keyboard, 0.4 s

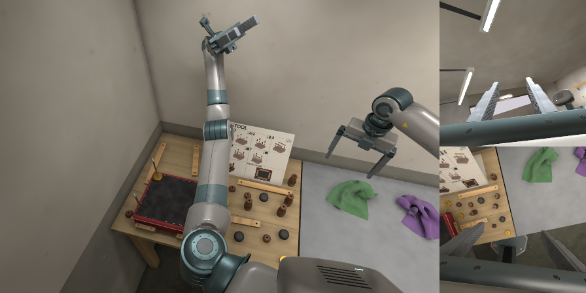R 450 660 488, 0 100 0, 82 0 -57, 128. L 81 316 713, 37 -61 -70, -76 23 -60, 60. Base. Camera 1176, 2 76 64, 100 -3 0

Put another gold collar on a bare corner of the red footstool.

L> d57 f121 w35 i12 q19 j15
